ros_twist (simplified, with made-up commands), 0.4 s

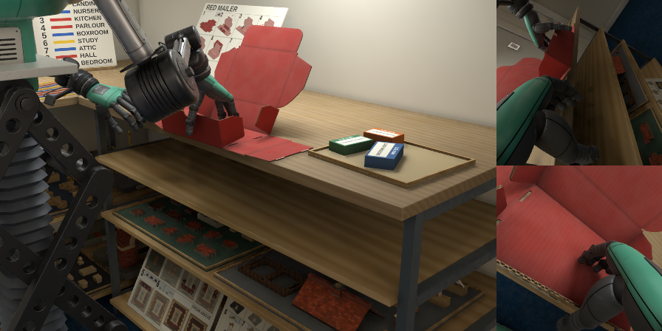R 416 -32 846, -18 0 -98, 98 2 -18, 91, tips 15 -5 124, 21 98 125, 4 104 124, -12 98 122, -28 98 106. L 371 261 802, 46 -24 -86, -9 95 -31, 72, tips 15 -3 124, 22 -90 126, 4 -91 125, -12 -91 122, -27 -92 108. Base. Camera -379 -1084 1205, 62 71 -32, 75 -66 -1

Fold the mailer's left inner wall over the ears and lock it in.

right_twist: {linear: {x: 0.000, y: 0.000, z: 0.000}, angular: {x: 0.00, y: 0.00, z: 0.00}}
right_gripper: {position: 0.093}
right_thumb: {thumb_x: 0.000, thumb_y: 0.000, thumb_z: 0.000}
right_index: {index_x: 0.000, index_y: 0.000, index_z: 0.000}
right_middle: {middle_x: 0.000, middle_y: -0.011, middle_z: 0.003}
right_ring: {ring_x: 0.000, ring_y: 0.000, ring_z: 0.000}
right_little: {little_x: 0.000, little_y: 0.000, little_z: 0.000}
left_twist: {linear: {x: 0.051, y: -0.049, z: 0.156}, angular: {x: 0.12, y: 0.25, z: -0.47}}
left_gripper: {position: 0.073}
left_thumb: {thumb_x: 0.000, thumb_y: 0.000, thumb_z: 0.000}
left_index: {index_x: 0.000, index_y: 0.000, index_z: 0.000}
left_middle: {middle_x: 0.000, middle_y: 0.000, middle_z: 0.000}
left_ring: {ring_x: -0.001, ring_y: -0.003, ring_z: 0.000}
left_little: {little_x: 0.000, little_y: 0.000, little_z: 0.000}
cmd_vel: {linear: {x: 0.000, y: 0.000}, angular: {z: 0.000}}
